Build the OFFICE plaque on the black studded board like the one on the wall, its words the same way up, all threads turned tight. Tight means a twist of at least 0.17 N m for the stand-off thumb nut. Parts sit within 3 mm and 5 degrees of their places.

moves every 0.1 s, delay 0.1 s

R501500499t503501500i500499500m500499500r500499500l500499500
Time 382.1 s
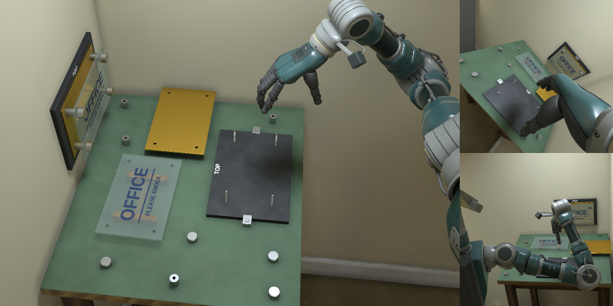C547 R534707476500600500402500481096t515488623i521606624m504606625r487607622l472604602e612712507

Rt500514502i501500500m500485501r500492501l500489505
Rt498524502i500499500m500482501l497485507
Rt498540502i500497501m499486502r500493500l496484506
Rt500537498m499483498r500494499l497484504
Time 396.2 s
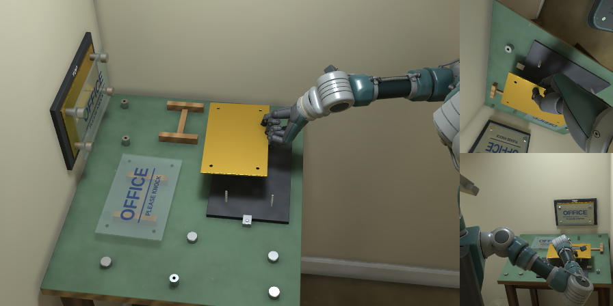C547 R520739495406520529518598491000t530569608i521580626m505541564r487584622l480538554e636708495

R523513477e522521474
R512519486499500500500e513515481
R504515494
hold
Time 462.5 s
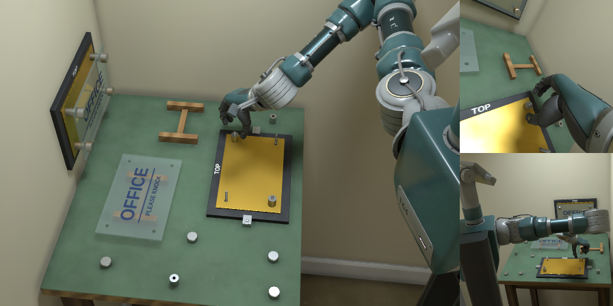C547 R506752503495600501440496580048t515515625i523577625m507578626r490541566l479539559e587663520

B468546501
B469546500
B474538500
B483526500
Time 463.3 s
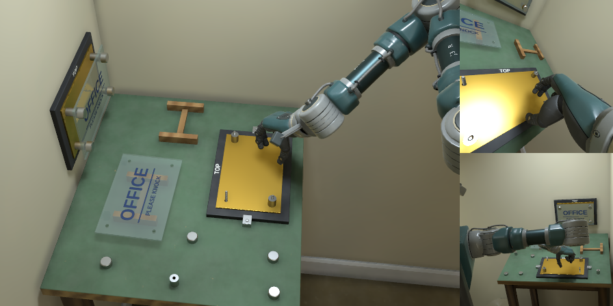C547 R526752483495600502439495579048t515515625i523577625m507578626r490541566l479539559e607663499

hold
hold
hold
hold
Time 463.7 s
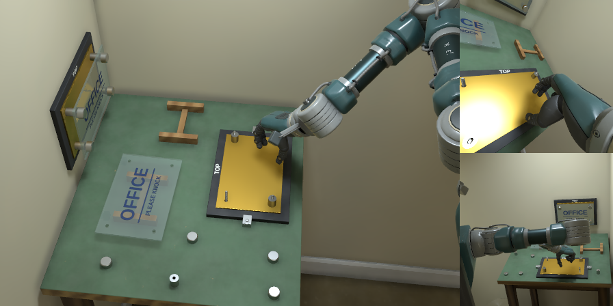C547 R526751483494600502439495579048t515515625i523577625m507578626r490541566l479539559e607663499

hold
R495487490
R488476479500499500500
R477477463500496500500
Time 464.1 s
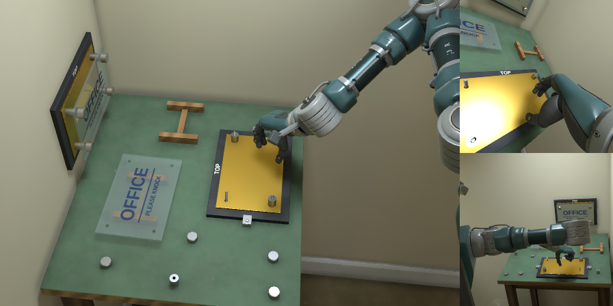C547 R524748481494600502439495579048t515515625i523577625m507578626r490541566l479539559e607663499

R470487453500493499500
R465495446500490499500
R464499445500489498500
R465500444500487499500
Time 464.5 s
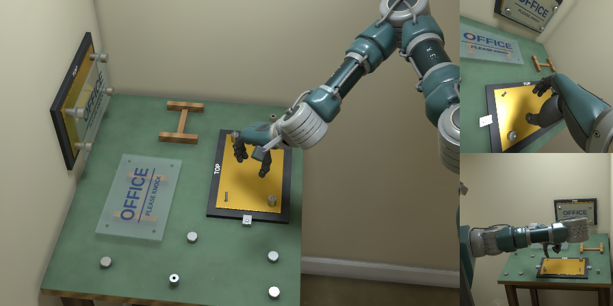C547 R512743462495600501431496572048t515515625i523577625m507578626r490541566l479539559e591668499

R465499444500486499500
R466499445500486499500
R466499445500486499500
R466499445499486499500e452507474
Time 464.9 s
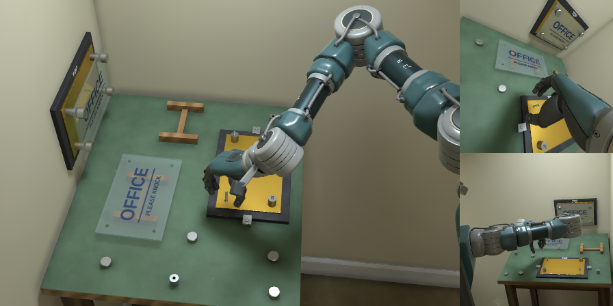C547 R497743440497600501419497558048t515515625i523577625m507578626r490541566l479539559e568675493

R466499445499486499500e455506472
R466498445500487499500e456506468
R467501446500488499500
R469506449500490500500
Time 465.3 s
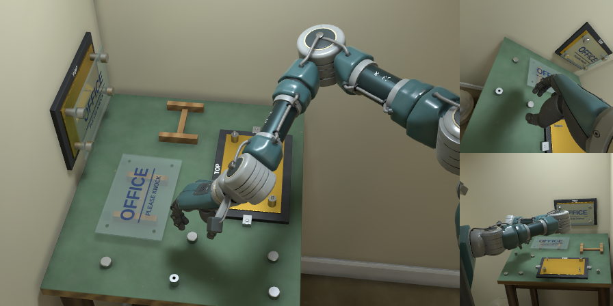C547 R484743421499600500410499543048t515515625i523577625m507578626r490541566l479539559e548679482

R473513456500491500500
R484520473500494500500
R494523489
R501516499
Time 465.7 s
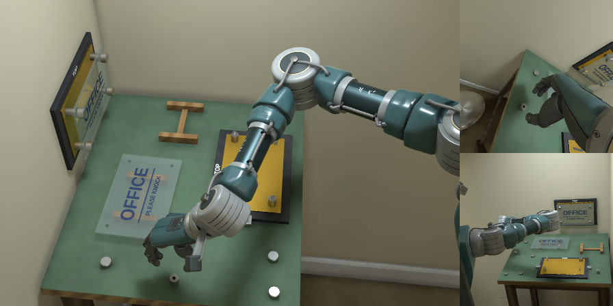C547 R472750403501600501405501531048t515515625i523577625m507578626r490541566l479539559e535683469

R502506500
hold
hold
R501506500500499501500t500504500i500497500m500497500
R501512500t500506500i500495500m500494500
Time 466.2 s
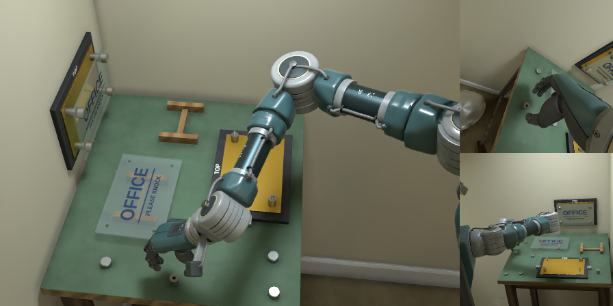C547 R473753403500600500405500531048t515515625i523577625m507578626r490541566l479539559e535685468

R502516501i500495500e500505498
R502516500t500506500i500495500m500494500e499504497
R501517499t500506500i500495500m500494500e499505497
R501516499t500506500i500495500m500494500
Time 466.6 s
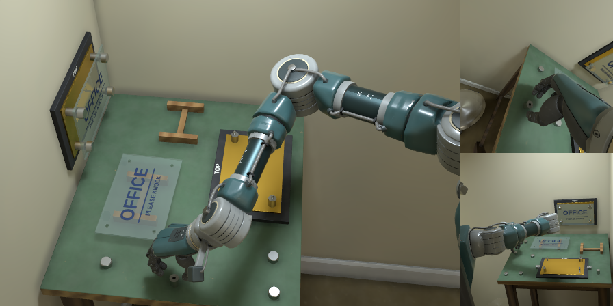C547 R473758404500600500405500531036t515521625i523572625m507572626r490541566l479539559e535687467

R501512500t500506500i500495500m500494500
R502506499t500506500i500495500m500494500
R501502499t500506500i500495500m500494500
R501500499t500506500i500495500m500494500
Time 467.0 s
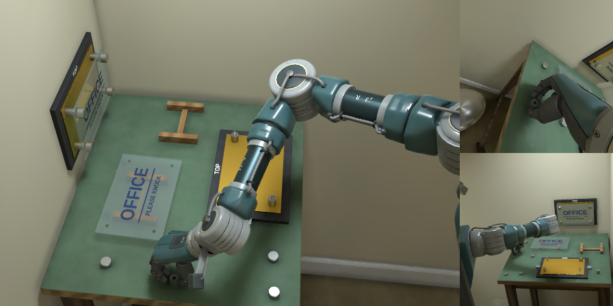C547 R473764404500600500405500530021t515528625i523565626m507564626r490541566l479539559e535689467

Rt500507500i500494500m500494500
Rt500502500i500494500m500499500
Rt500505498i500498499m500498498
Rt500510497i499498499m499496498r500500499l500500499
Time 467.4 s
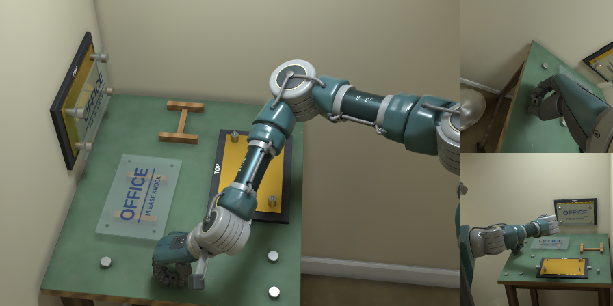C547 R473764404499600500405500530013t515532626i524560626m507559626r490541566l479539559e535689466

Rt501514495i499497498m499494497r500500497l500500497
Rt501510497m500495498l501500497
Ri499495498r500500497
Ri499493498r500500497l501501498
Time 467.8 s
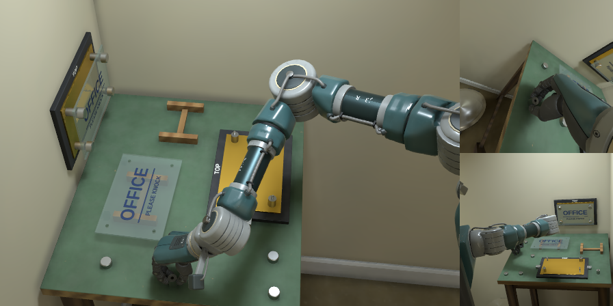C547 R473764404500600500405500530010t515535624i524562626m506558625r490540564l479539557e535689466

Rl501500498
R502498500r500500497l500500498
Rl500500498
Rr500501497l500500498
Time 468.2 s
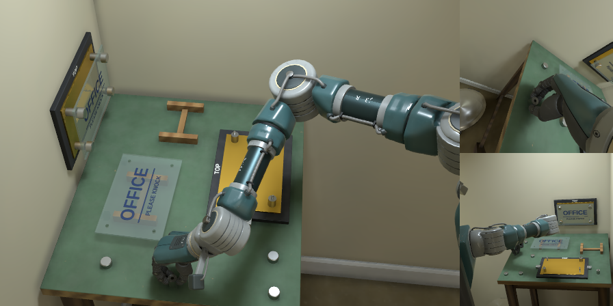C547 R473764404500600500405500530010t516534624i524561626m507558625r490540561l479539555e535689467

R503493502
R506481509r500501498l500501498
R513474523500499500500
R521476541
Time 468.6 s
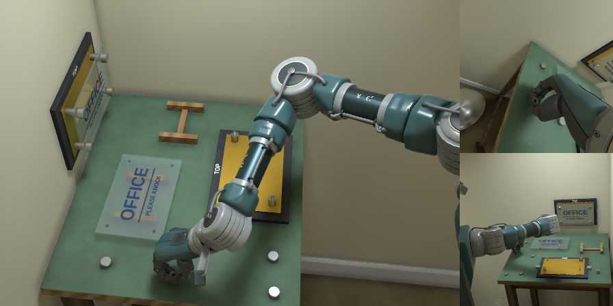C547 R474761405499600500405500530010t516534624i524561626m507558625r490541558l479540552e537687469

R527482552t500509497r500501499l500501499
R529484556
R529485555
R529485555r499501499
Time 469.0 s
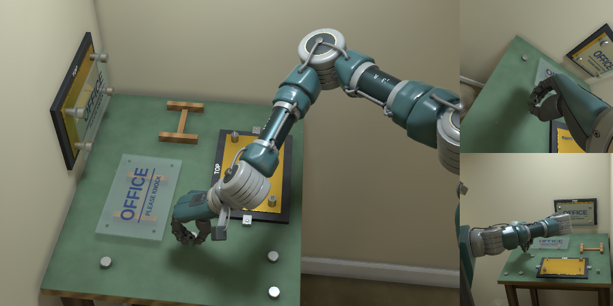C547 R483753425499600500405499530010t515534624i524561626m507558625r490542557l478541551e553681485

R529485554
R528486553
R523490544
R517497532
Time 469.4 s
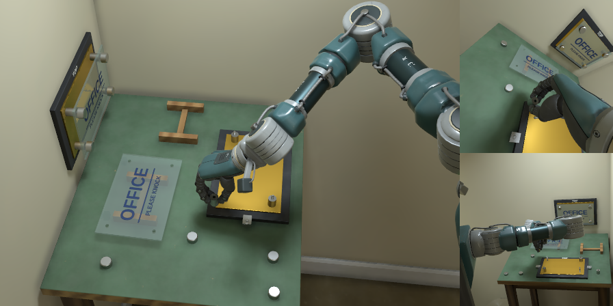C547 R495747447500600500405500530010t515534624i524561626m507558625r489543556l478541551e576673496

R510501517
R504502507
R501500501
Rt502509498i498493498
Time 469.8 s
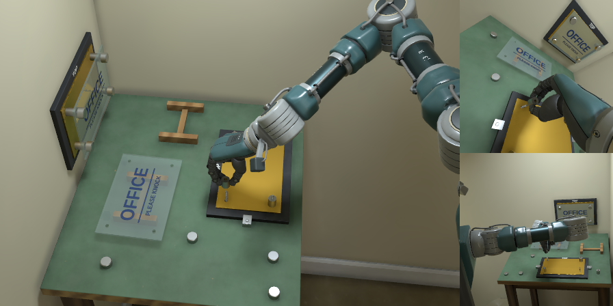C547 R500746456500600500404500530010t515534624i524561626m507558625r489543556l478541551e585670498

hold
R502503499
R503509499t501510497m500498499
R504512499
